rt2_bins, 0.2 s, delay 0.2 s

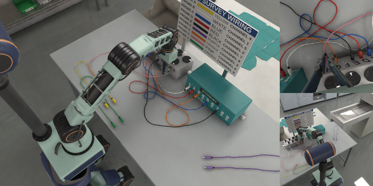R 622 58 53, 0 0 -100, 0 100 0, 10. Base. Camera -9 -526 1134, 33 43 -84, 78 -63 -2

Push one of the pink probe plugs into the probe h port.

0 133 128 128 128 128 128 255 128 128 128
